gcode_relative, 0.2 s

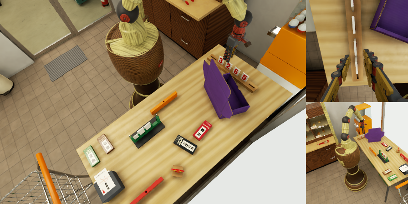R 622 184 953, 0 -1 -100, -42 -91 1, 34. Base. Camera 669 -669 1870, -33 34 -88, 87 48 -14

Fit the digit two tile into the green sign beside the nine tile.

G91 G1 X2.6 Y2.8 Z-6.0 A0.2 B0.2 C0.5 S34.0
